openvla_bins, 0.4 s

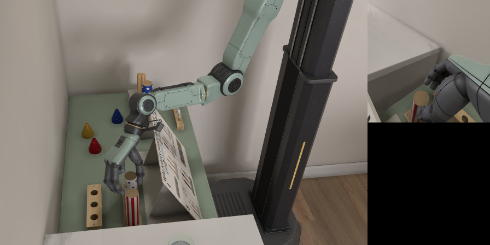R -174 198 1353, 19 92 33, -79 35 -51, 52, tips 19 20 148, 31 92 150, 8 92 150, -13 49 79. Base. Camera 1195, 5 -78 -63

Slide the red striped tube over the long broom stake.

133 151 139 128 128 128 93 128 132 128 128 124 128 128 124 128 128 128 128 128 128 128
